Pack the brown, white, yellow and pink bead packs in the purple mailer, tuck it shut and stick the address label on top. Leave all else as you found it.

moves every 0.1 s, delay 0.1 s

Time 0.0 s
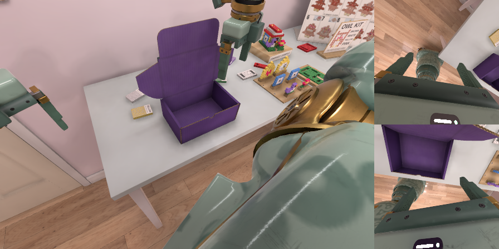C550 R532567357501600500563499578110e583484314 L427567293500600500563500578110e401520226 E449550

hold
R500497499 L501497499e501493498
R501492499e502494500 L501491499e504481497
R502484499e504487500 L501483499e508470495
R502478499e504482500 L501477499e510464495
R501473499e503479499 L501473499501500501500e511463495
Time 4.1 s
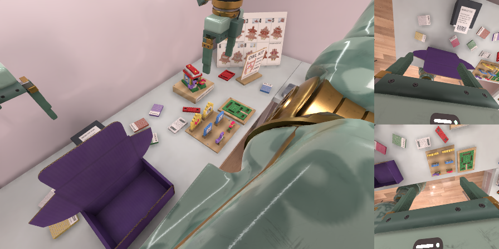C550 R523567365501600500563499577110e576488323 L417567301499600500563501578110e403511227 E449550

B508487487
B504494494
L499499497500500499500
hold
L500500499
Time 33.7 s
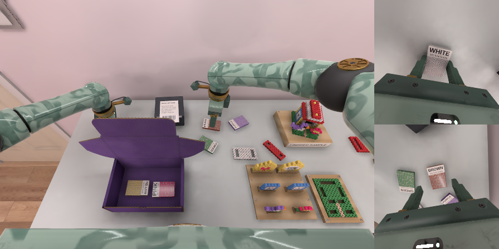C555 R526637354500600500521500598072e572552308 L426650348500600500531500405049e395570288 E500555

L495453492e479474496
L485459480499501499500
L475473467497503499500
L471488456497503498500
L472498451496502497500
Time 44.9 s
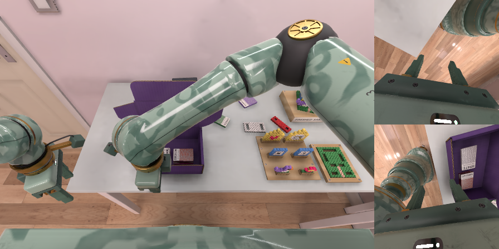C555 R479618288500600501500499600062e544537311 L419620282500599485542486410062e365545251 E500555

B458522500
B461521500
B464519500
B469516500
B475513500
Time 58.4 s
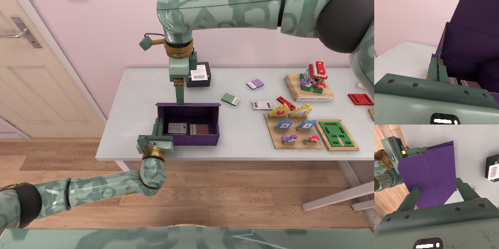C555 R495593345499600500501500600090e556522309 L475624344503503600600502497002e408599267 E500555

R500522490
R500524493
R501525497
R501525501
R501524505502500499500
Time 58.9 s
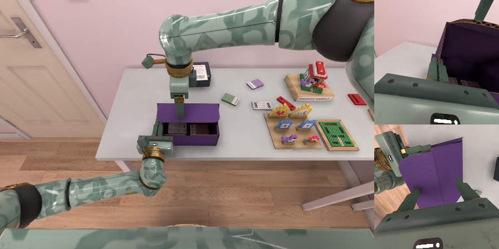C555 R495604341499600499501501600090e556528310 L475624344503502600600502497002e408599267 E500555

R501521507505499499496
R501517508508499499500
R500513507509500500487
R500509507509500500500
R500506507509500500489
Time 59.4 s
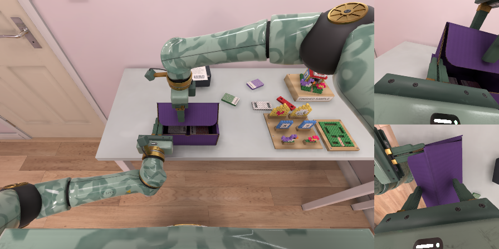C555 R495613345500600508501492600076e555533311 L474624344502503600600502497002e408599267 E500555

R500504506508500500500
R500503505508500500495
R501502504506500500500
R501501503504500500496 L501500499500500500518
hold
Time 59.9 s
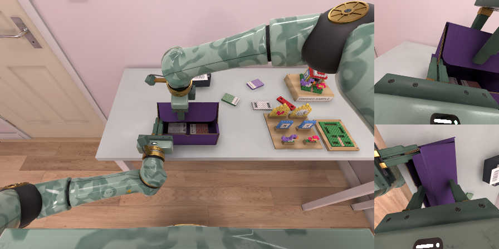C555 R495615347500598520501480598061e556532311 L474624344502503600600502498002e409599267 E500555

hold
hold
L499500498
L499499490
L500498480
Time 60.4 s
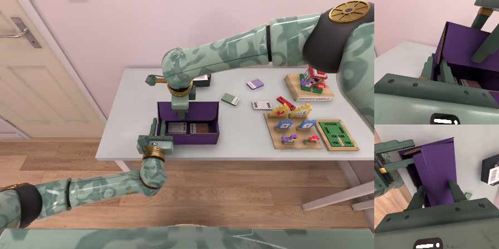C555 R495615347500598522501478598057e556532311 L474624343502503600600502498020e409599267 E500555

L500498473
L498497470
L492490472e485498487
R500501500501500500500 L485483476
R500503498505500500500 L478476483
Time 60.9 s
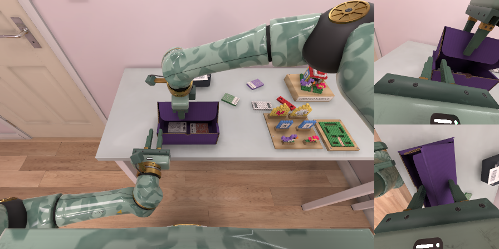C555 R495615347500598522501478598057e556532311 L472621329502504600600502498020e404600260 E500555

R500506496508500500500e497495500 L474472488
R500509495511500499500e495493499 L478475493
R500511494513500499500 L485483495
R500512494514500500500 L492491498
R500512493513499500503
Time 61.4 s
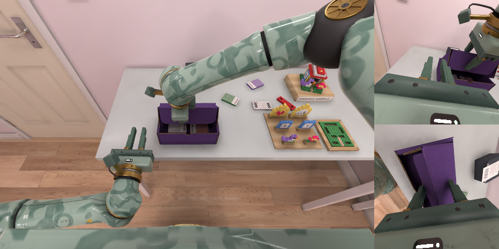C555 R495619345501592539501461592058e554530310 L462610324502504600600502498020e392594255 E500555

R500512493512499500500 L500499500
R500512494509500500500e497513500
R500509493499500500497e506516501
R501506493489500500500e510509501
R500504494484500500500e508505501
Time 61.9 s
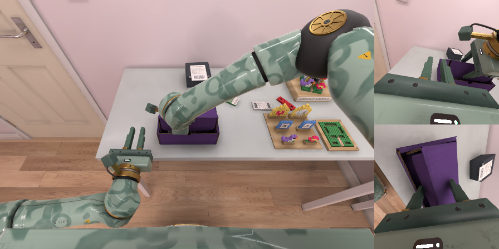C555 R495624342500587550501450587060e553535310 L462609324502503600600502498020e391593255 E500555

R500504494483500500507
R500506493481500500500
R500506492480500500507
R500507491479500501500
R500507491479500501500
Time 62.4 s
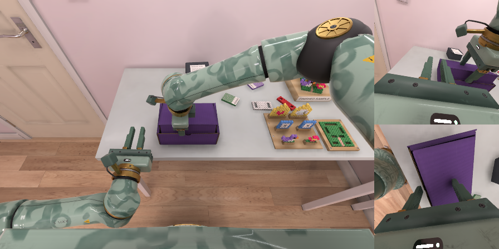C555 R495626339500598521500479598073e556537311 L462609324502503600600502498020e391593255 E500555

R500507494481500500500
R499507496484500500500
R499506498489500500500
R499506499
R500506499498500500500
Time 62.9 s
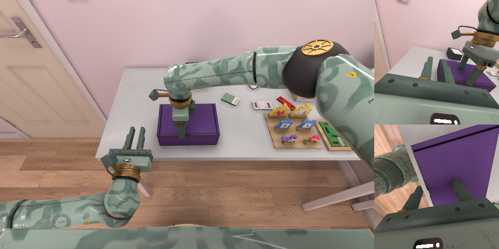C555 R495629337500600494501506600073e554545310 L462609324502504600600502498020e391593255 E500555

R500506499
R500505499
hold
L500500501
hold
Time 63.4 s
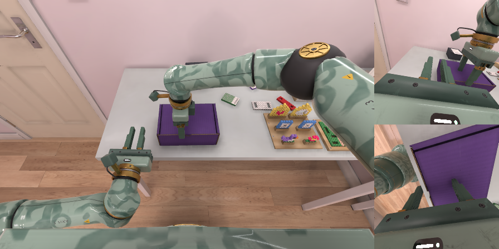C555 R495630337500600495501505600073e553546310 L462609324502503600600502498020e391593255 E500555

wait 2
R500495499
R499484499
R499472500
R500466499e505476502
R500470499e504478501
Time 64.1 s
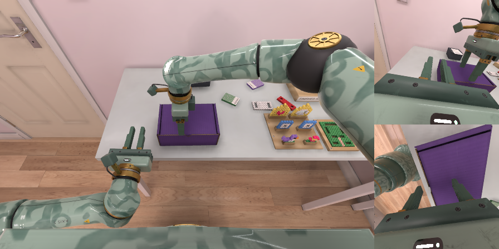C555 R495622337500600494500506600073e554542310 L462609324502503600600502498020e391593255 E500555

R500478500e503485500
R500488500e502493500
Re501498500
hold
hold
